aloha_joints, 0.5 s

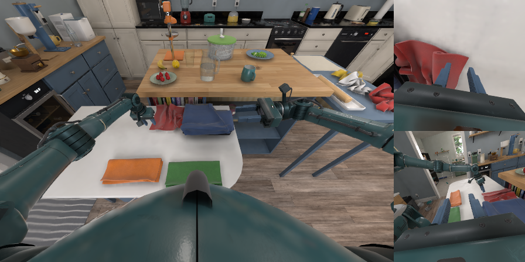R joints 68 60 -86 88 -9 60 -105, 470 -158 1081, 0 100 -10, 100 0 1, 44. L joints 62 23 -63 37 66 -63 10, 653 276 849, 25 -10 -96, 0 99 -10, 40. Torso joints 476. Base. Head 0 49. Camera 108 0 1401, 66 0 -75, 0 -100 0
[1.074, 0.403, -1.095, 0.652, 1.145, -1.099, 0.183, 0.36, 1.179, 1.047, -1.501, 1.536, -0.149, 1.056, -1.841, 0.40, 0.476, 0.000, 0.000, 0.000, 0.001, 0.852]

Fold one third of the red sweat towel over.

[1.075, 0.365, -1.093, 0.575, 1.142, -1.070, 0.147, 0.34, 1.180, 1.047, -1.501, 1.537, -0.150, 1.054, -1.840, 0.40, 0.476, 0.000, 0.000, 0.000, 0.001, 0.851]
